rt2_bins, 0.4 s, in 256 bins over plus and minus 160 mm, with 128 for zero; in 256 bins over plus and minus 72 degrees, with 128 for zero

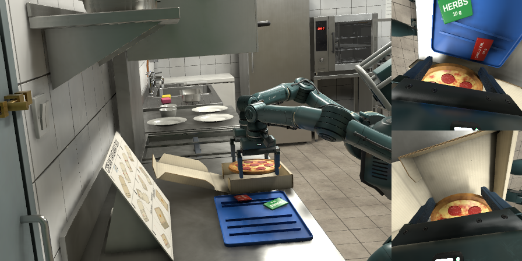R 485 -239 84, 1 7 -100, -100 -2 -1, 110. L 484 -74 86, -1 -7 -100, 100 2 -1, 110. Base. Camera 746 1438 575, -4 -98 -21, -100 5 -7

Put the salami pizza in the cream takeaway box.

0 122 76 128 128 128 128 1 121 77 128 128 128 128 1 128 128 128
